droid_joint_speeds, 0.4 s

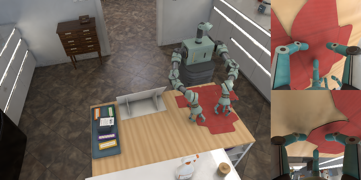R joints 87 30 -73 48 -122 91 86, 722 -278 25, 33 22 -92, 9 96 26, 55, tips 0 -36 137, 31 18 137, -30 18 137. L joints 90 -4 -84 43 -131 85 40, 708 -59 22, 40 -15 -90, 89 30 35, 59, tips 0 40 142, 29 -14 139, -34 -20 142. Torso joints 249. Base. Camera 1518 -889 1370, -69 9 -72, 21 97 -8

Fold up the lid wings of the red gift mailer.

[-0.02, 0.00, 0.00, 0.01, 0.00, -0.02, 0.02, 0.61, 0.000, 0.000, 0.000, 0.000, 0.000, 0.000, 0.000, 0.000, 0.000, 0.00, 0.00, 0.00, 0.01, 0.00, 0.00, 0.00, 0.44, 0.000, 0.000, 0.000, 0.008, -0.013, -0.004, 0.000, 0.000, 0.000, 0.000, 0.000, 0.000, 0.000]
